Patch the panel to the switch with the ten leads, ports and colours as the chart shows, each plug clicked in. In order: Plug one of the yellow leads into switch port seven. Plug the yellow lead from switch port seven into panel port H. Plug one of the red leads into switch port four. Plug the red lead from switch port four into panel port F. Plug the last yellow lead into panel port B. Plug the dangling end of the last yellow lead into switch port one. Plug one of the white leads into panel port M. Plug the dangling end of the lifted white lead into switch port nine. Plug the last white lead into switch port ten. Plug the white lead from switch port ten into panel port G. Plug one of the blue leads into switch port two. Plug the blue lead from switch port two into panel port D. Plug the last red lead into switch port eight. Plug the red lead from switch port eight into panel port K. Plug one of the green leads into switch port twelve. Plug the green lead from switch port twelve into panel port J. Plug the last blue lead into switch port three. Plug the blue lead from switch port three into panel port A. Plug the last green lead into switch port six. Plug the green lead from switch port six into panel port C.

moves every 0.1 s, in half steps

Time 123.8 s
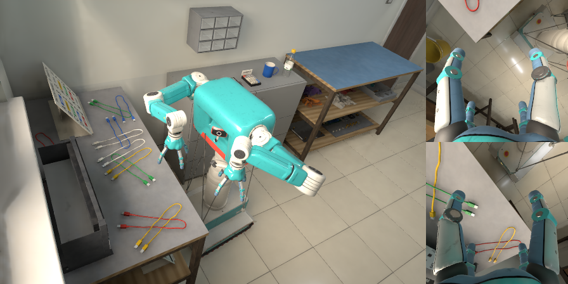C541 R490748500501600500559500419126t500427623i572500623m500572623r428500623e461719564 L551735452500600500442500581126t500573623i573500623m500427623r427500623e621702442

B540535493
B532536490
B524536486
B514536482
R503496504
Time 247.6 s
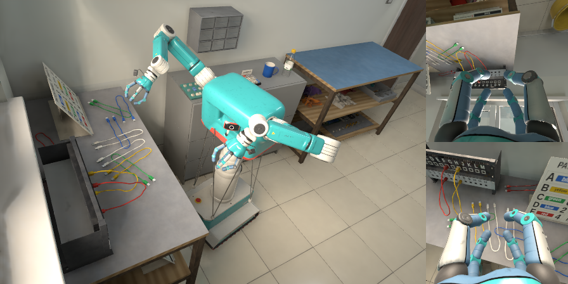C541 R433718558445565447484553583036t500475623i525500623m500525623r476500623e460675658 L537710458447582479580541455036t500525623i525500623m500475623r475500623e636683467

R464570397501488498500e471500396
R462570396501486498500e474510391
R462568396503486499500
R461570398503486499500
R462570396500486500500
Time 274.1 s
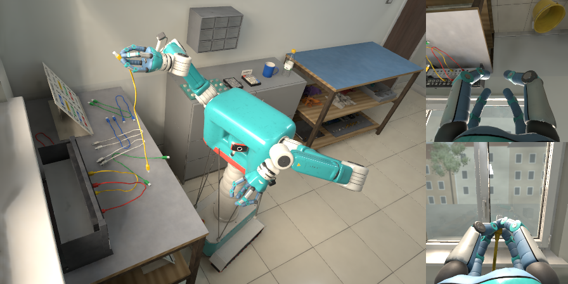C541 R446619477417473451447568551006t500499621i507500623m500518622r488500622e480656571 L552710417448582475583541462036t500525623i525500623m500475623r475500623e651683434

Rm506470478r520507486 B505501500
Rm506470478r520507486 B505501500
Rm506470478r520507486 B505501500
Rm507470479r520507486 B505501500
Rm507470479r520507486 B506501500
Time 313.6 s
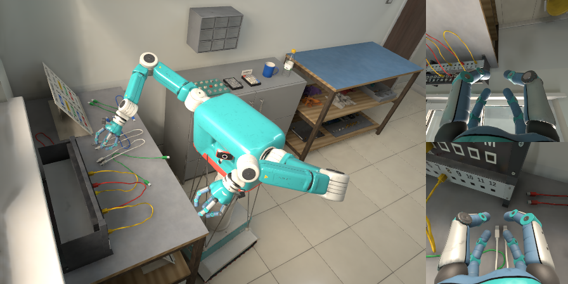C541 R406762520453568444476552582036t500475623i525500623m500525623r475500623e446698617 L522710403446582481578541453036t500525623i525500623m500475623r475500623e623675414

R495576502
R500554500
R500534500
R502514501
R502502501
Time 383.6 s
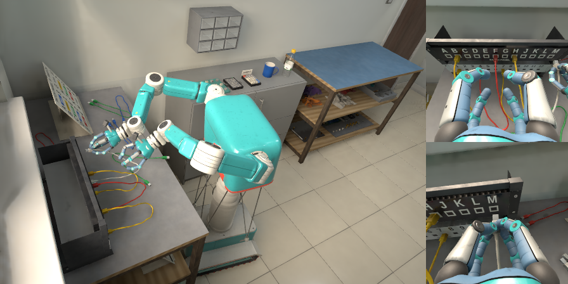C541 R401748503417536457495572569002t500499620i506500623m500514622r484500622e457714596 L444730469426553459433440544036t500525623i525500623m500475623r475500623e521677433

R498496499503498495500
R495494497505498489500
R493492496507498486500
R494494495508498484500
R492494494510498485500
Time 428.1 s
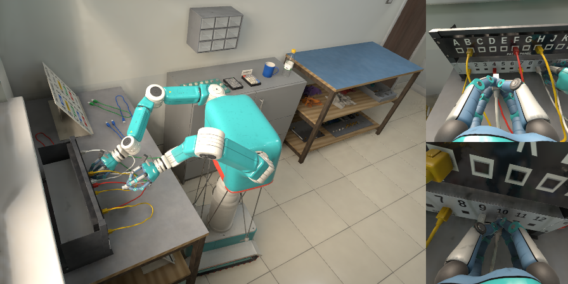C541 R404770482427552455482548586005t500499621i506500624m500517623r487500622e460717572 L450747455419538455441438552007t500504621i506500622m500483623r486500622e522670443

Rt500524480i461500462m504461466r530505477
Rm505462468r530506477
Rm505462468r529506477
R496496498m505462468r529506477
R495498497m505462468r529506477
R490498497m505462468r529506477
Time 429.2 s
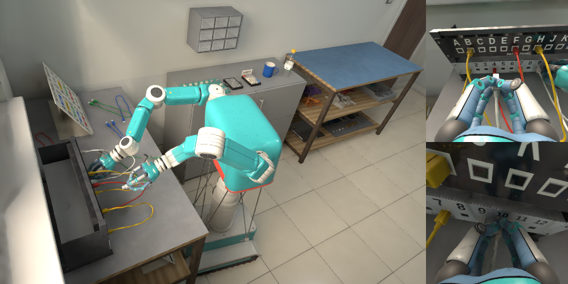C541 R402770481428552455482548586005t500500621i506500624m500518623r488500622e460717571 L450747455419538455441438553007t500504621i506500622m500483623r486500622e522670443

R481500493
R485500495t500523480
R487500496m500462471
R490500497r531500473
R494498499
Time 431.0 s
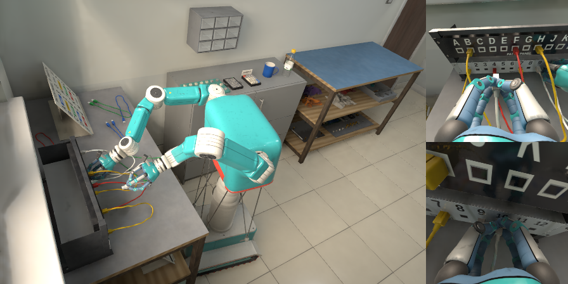C541 R402770481427552455482548586010t500497622i509500625m500521623r486500622e460717571 L450747455419538455441438552007t500504621i506500622m500483623r486500622e522670443

R504496502t500485501i515500499m500512500r486500500
R507494504t500484501i517500498m500512499r484500500
R513492506t500486502i516500498m500507500r484500501
R525484512t500493501i512500498m500499500r490500501
R538476521i502500500m500495500r497500501
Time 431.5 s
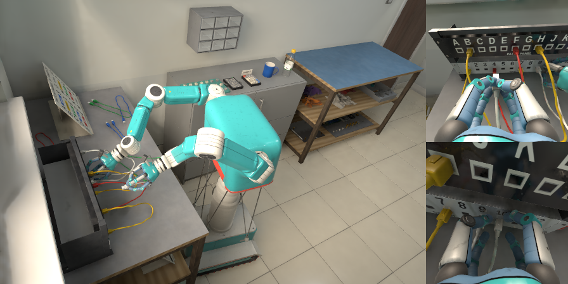C541 R405768483427552455482548586038t500480623i525500622m500531623r470500623e460716573 L450747455419538455441438552007t500504621i506500622m500483623r486500622e522670443

R548468529t500498500i497500501m500493500r503500501
R556462532m500493500r506500501
R564454534r508500500
R571448537
R572444540i499500500m500498500
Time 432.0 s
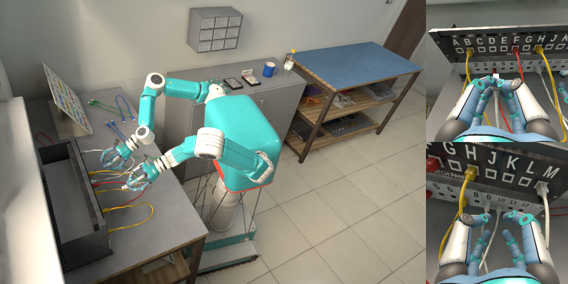C541 R421758492427552455482549585031t500478623i522500623m500523623r476500623e459706584 L450747455419538455441438552007t500504621i506500622m500483623r486500622e522670443

R566442542499500497500t500497500i502500500m500502500r499500500
R548440546497502496500
R525436553495506497500
R489434562492510494500 L498496504
R463434566490512493500 L492494512
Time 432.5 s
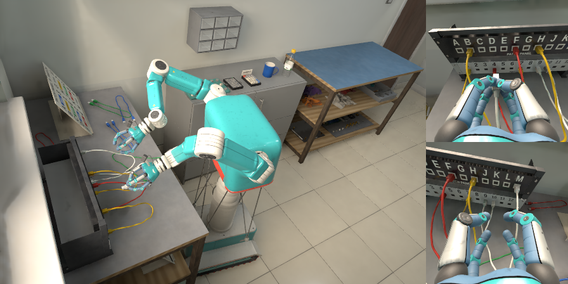C541 R429742505427552456486552584036t500475623i524500623m500524623r475500623e461694599 L450747455419538455441438552007t500504621i506500622m500483623r486500622e522670443

R447438565488514492500 L463486544500498500500
R447446556490512493500 L432480573
R459460542491508496500 L421484568
R477476524495506497500 L428494542
R491486509 L437506509500500500500t500480484i469500472m500533476r531500476
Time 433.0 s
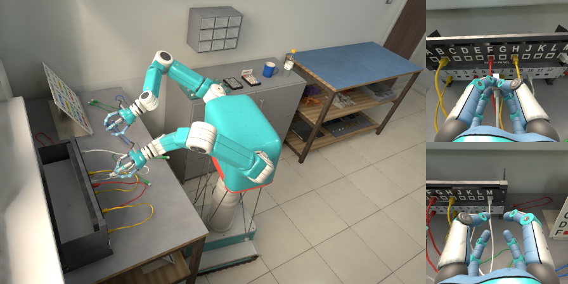C541 R418730518426553458497560580036t500475623i524500623m500525623r475500623e464691612 L433744469420538454440439552007t500504621i506500622m500483623r486500622e515675455

L445516486t500478481i466500467m500536472r534500472
L457516479t500477481m500536471r535500471
R502498501 L470510483
L487502491
hold
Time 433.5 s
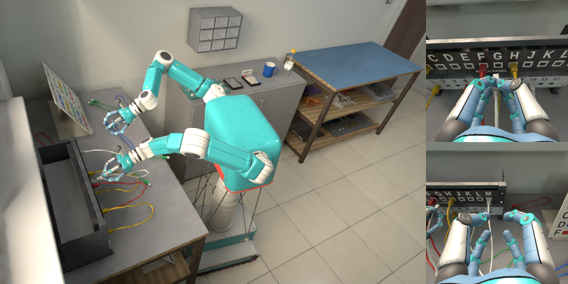C541 R417730519426553458498560580036t500475623i524500623m500525623r475500623e464690612 L423748465420539454440439552007t500503621i506500622m500483622r486500622e511682454

hold
hold
hold
hold
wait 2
L493498501496500500500
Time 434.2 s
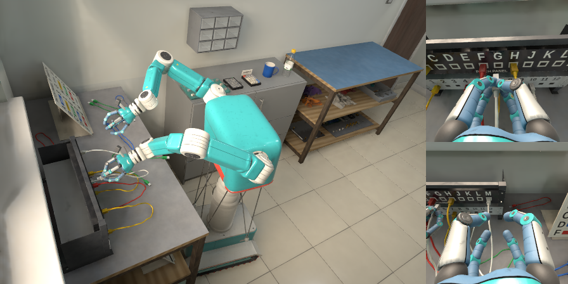C541 R417730519426553459498560580036t500475623i524500623m500525623r475500623e464690612 L423748465420538454440439552007t500503621i506500622m500483622r486500622e511682454

L483498498489502499500
L480498495487502498500
L481498493491502500500
L483498494496502500500
L486496493
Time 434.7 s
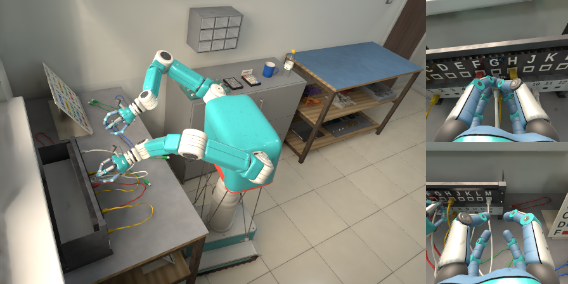C541 R417730519426553459498560580036t500475623i524500623m500525623r475500623e464690612 L418748464420535452441443557007t500503621i506500622m500483622r486500622e509685457

L490496493e496514487
L492496494e495516482
L492496494e495514488
L493496496e497506496
hold
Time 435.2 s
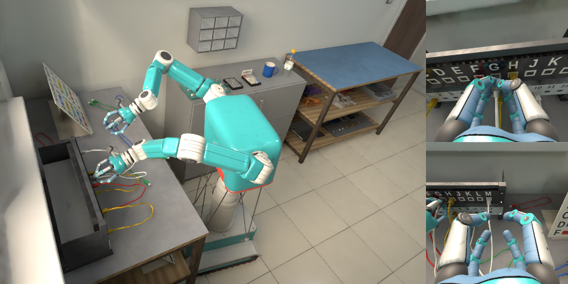C541 R417730519426553459498560580036t500475623i524500623m500525623r475500623e464690612 L416748462420536452441444557007t500503621i506500622m500483622r487500622e508688454

hold
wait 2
L496496496
L494496495
L492496494
L490498493
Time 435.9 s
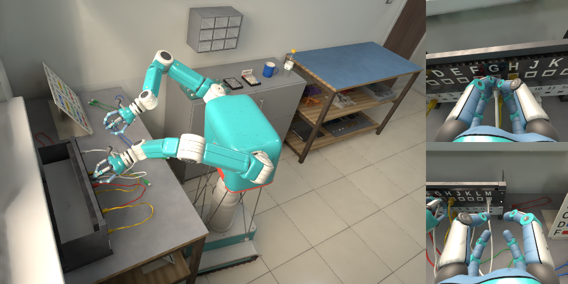C541 R417730519426553459498560580036t500475623i524500623m500525623r475500623e464690612 L415748462420536452441444557007t500503621i506500622m500483622r487500622e508688454

L488496492
L487498489
L484498488
L482498487
L480498486
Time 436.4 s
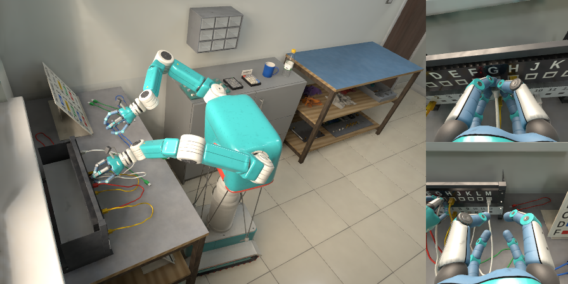C541 R418729519426552458498560580036t500475623i524500623m500525623r475500623e464690612 L413749461420536452441444558006t500503621i506500622m500483623r487500622e507689454

L484498488
L487498489
L489498490
L495498493
L498496495
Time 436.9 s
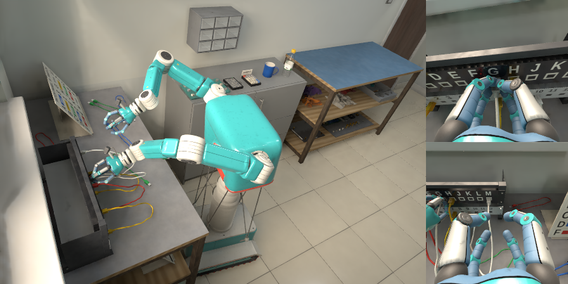C541 R418730519426553458498560580036t500475623i524500623m500525623r475500623e464690612 L413749461420536452441444558007t500503621i506500622m500483623r487500622e507689454

hold
hold
hold
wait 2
R506492514501502498500 L501496498
R512484530 L504496502
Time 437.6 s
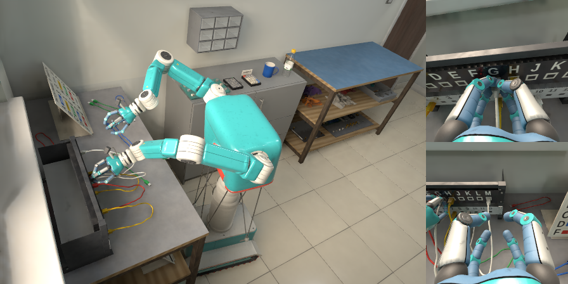C541 R418729520426553459498560580036t500475623i524500623m500525623r475500623e465690613 L413748461420536452441444558006t500503621i506500622m500483623r487500622e508689454

R522472558502506496500
R531462585502510492500 L502496501t500479482m500536472r533500472
R537456601503510490500 L500496500t500487489i476500479m500529481r526500481
R538454608504512491500 Lt500504498i497500494m500511494r508500495
R539454606504512491500 L502496501t500517502i514500500m500497500r493500501
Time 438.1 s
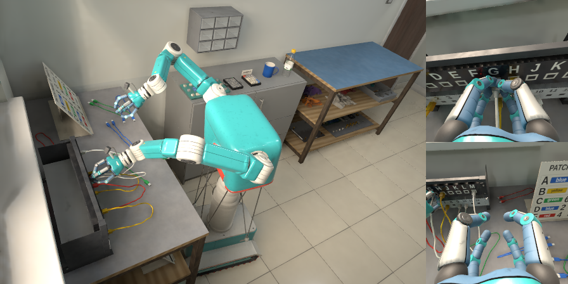C541 R425720543426558466509558581036t500475623i524500623m500525623r475500623e475685633 L413748461420536452441444558008t500504620i506500622m500483623r487500622e508689454

R539454606504512491500 L504496502t500518503i515500501m500495500r491500501
R535458596504512493500 L507496504m500495501r490500501
R531464582503510495500 L512496508t500506501i508500502m500496501r492500501
R522476555503506495500 L526492515r494500501
R513484533 L540486522
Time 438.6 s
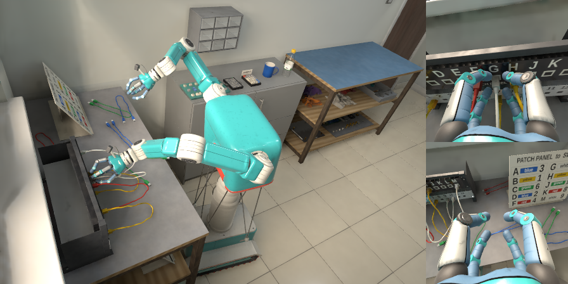C541 R434711566427564474519555581036t500475623i524500623m500525623r475500623e490685650 L416748463420535452441444558030t500522623i521500623m500478623r477500623e508687454

R506490514501502498500 L550476529m500498500
L556468532m500499500r499500500
R502496501 L564460532504498502500m500501500r502500500
L570454526512496504500t500503500i503500500m500499500r500500499e533448496
L565454503533490510500e538452468
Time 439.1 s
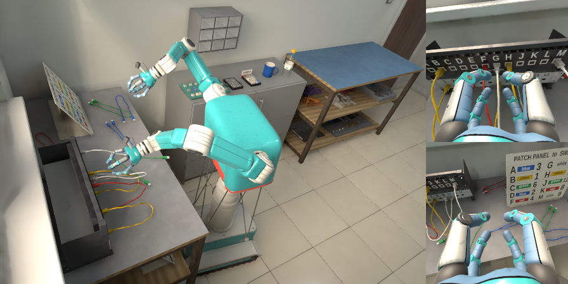C541 R434710568428565475521554581036t500475623i524500623m500525623r475500623e491686651 L432739471419536453441440555032t500522623i522500623m500477623r476500623e515676454

L559460480555482516500r499500500
R501498498 L554464462571476520500
L552468454579472521500
L551468452580468520500
L551468452579466517500
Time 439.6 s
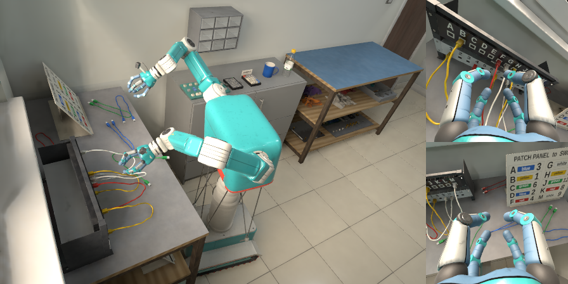C541 R434710568428565475520554581036t500475623i524500623m500525623r475500623e491686651 L446730461422549463449414493036t500525623i524500623m500476623r475500623e528671430

L551468452581462513500e570506414
L551466452581460513500e574508423
L551466452578458510500e575514430
L551468452575456506500e576516437
L551468452576454504500e578516447
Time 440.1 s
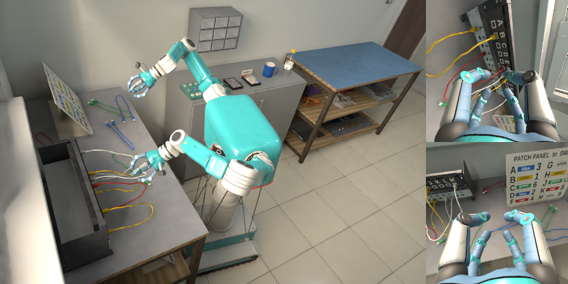C541 R434710568428564475520554581036t500475623i524500623m500525623r475500623e491686651 L460723448427564476476443421036t500525623i524500623m500476623r475500623e548674409

L551466452574452503500
L550468453572450500500
L549468451571448497500
L549468451568446494500
L548468453566446493500
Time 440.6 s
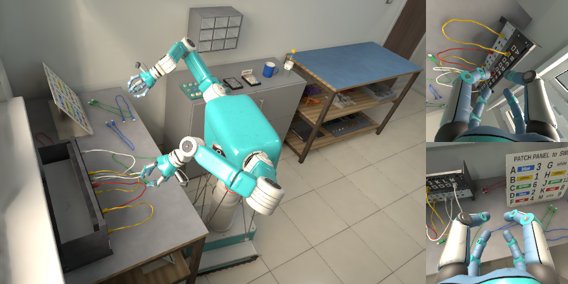C541 R434710568428564475520554581036t500475623i524500623m500525623r475500623e491686651 L474715435435576491522508403036t500525623i524500623m500476623r475500623e568679399

L544472457558448491500
L538476463549454491500
L527480473535468493500
L517486484521480495500
L508494493510492498500
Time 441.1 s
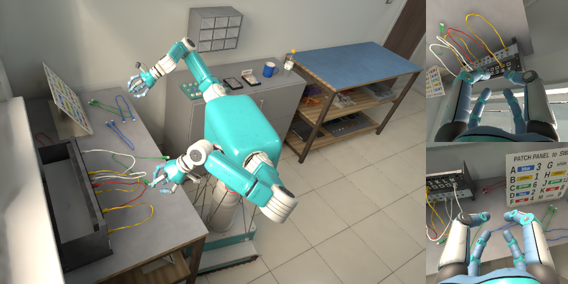C541 R434710568428564475520554581036t500475623i524500623m500525623r475500623e491686651 L483710426442582501556540427036t500525623i524500623m500476623r475500623e578683396

L503498499503498499500
L502498501
hold
B500500501
B500500510
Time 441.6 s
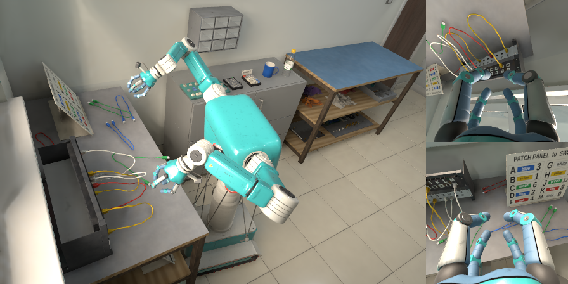C541 R434710568428564475520554581036t500475623i524500623m500525623r475500623e491686651 L483710426443582501557541428036t500525623i524500623m500476623r475500623e578683396

B500500527
R503498499 B500500545
L505498498 B500502556
R499498497 B500503561
L501498498 B500505558
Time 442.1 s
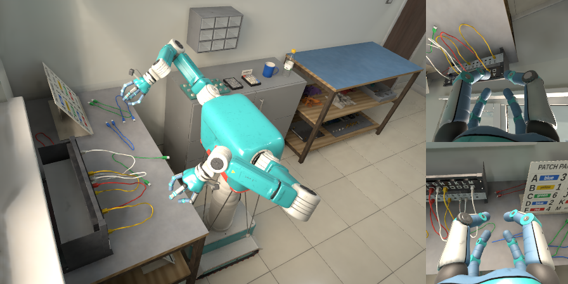C541 R430710547433564464507554584036t500475623i524500623m500525623r475500623e473686638 L501710415443582492567541438036t500525623i524500623m500476623r475500623e599683400

B500507548
B500509532
L499498502 B500510514
R502498505 L498496504
hold
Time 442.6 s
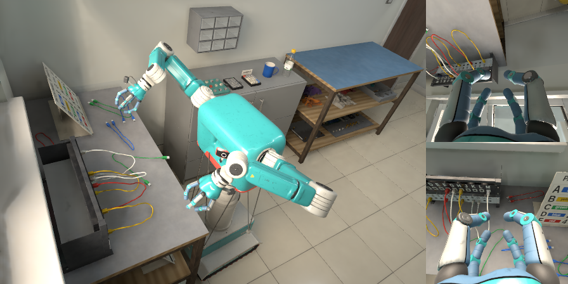C541 R429710534436565458499554584036t500475623i524500623m500525623r475500623e462686628 L512710409444582486573541445036t500525623i524500623m500476623r475500623e612683404

hold
R500498500
hold
hold
R495504511501506498500 L496498500 B500500500
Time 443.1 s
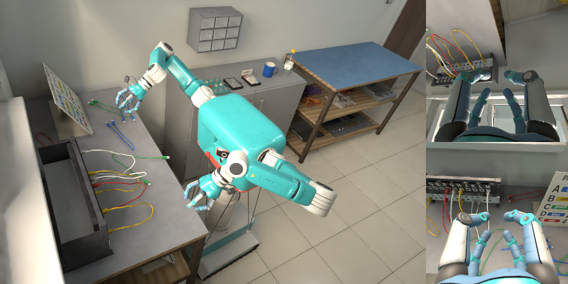C541 R429710534436564457499554584036t500475623i524500623m500525623r475500623e463686629 L513710410444582486573541445036t500525623i524500623m500476623r475500623e612683405

R486516524501516494500 L491498500500502500500
R473532545502530487500 L493498501
R462546564503544486500
R454556575503554486500 L501498503
R448560581503558486500
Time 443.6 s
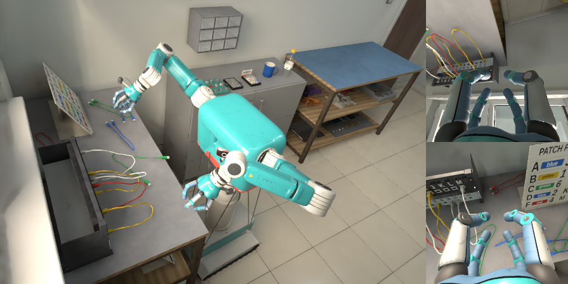C541 R421720548434572480531551580036t500475623i524500623m500525623r475500623e463689631 L511710410444582487573541445036t500525623i524500623m500476623r475500623e611682404

R446562585504560488500
R446562585504562493500
R447562583504562497500
R447562583504562500500e487510489
R446562585507560504500
